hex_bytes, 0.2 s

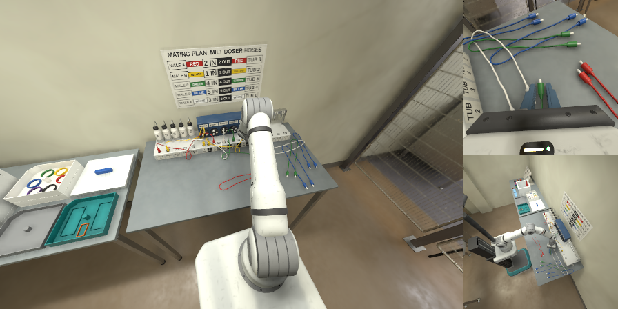R 224 718 665, 69 70 -18, -27 1 -96, 20. Base. Head -17 47. Camera 747, 0 73 68, 100 0 0

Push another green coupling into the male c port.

7B17FD873800800800D0B800800800800800
